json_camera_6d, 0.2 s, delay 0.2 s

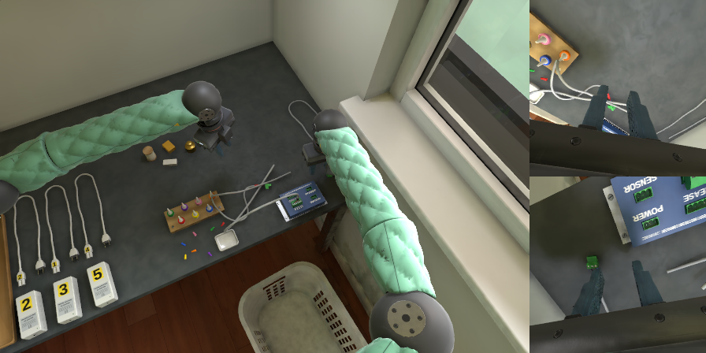R 167 -25 1042, 1 49 87, -96 26 -13, 38. L -116 -82 957, 12 42 90, 53 -79 30, 26. Camera 1722, -2 -48 -88
{"right": {"position": [0.167, -0.025, 1.042], "rotation": [0.294, 0.832, -0.470, -0.956, 0.263, -0.132], "gripper": 0.038}, "left": {"position": [-0.116, -0.082, 0.957], "rotation": [-0.840, -0.437, 0.321, 0.528, -0.794, 0.301], "gripper": 0.026}}

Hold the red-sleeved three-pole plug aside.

{"right": {"position": [0.167, -0.025, 1.042], "rotation": [0.294, 0.832, -0.471, -0.956, 0.264, -0.131], "gripper": 0.038}, "left": {"position": [-0.034, -0.035, 0.982], "rotation": [-0.943, -0.217, 0.251, 0.291, -0.904, 0.313], "gripper": 0.020}}
